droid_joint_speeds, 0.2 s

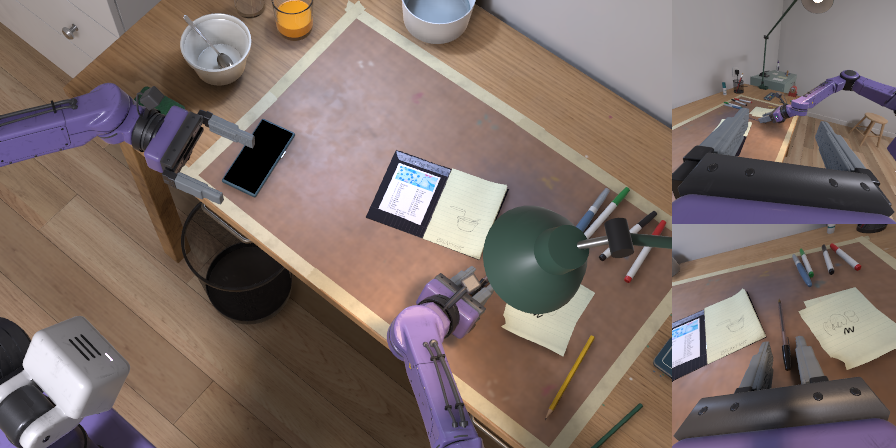R joints 103 40 60 97 18 57 77, 691 -185 31, 84 -2 -55, -3 -100 0, 34. L joints 152 70 29 110 31 -53 96, 508 177 274, 26 -96 -7, -96 -26 -4, 94. Torso joints 566. Camera 63 -437 1605, 32 29 -90, 65 -76 -2

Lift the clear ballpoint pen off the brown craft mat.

[-0.09, -0.06, 0.00, -0.10, -0.05, -0.05, 0.06, 0.64, -0.02, -0.01, 0.01, -0.01, 0.01, -0.01, -0.01, 0.00, 0.000]
